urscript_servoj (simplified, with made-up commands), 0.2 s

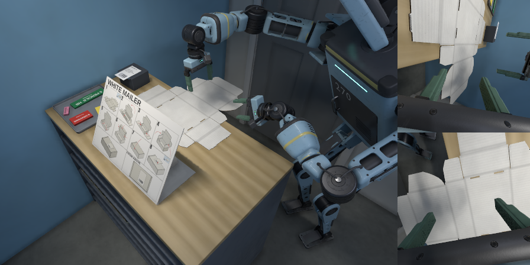R joints 126 40 -97 63 106 -93 -96, 613 -317 160, -9 14 -99, 87 50 -1, 110. L joints 88 12 -81 106 23 -46 -52, 490 -170 102, 48 -77 -43, 13 -42 90, 61. Torso joints 400. Base. Camera 863 635 836, -17 -69 -71, -97 26 -2
right: servoj([2.2010, 0.6895, -1.6909, 1.1015, 1.8514, -1.6302, -1.6780])
right: rq_move(0)
left: servoj([1.5325, 0.2150, -1.4061, 1.8435, 0.3965, -0.8019, -0.9119])
left: rq_move(113)
set_torso([0.400])
set_base([0.000, 0.000, 0.0000])

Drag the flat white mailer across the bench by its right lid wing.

left: servoj([1.4231, 0.0965, -1.4293, 1.8077, 0.2554, -0.8512, -0.8512])
left: rq_move(125)
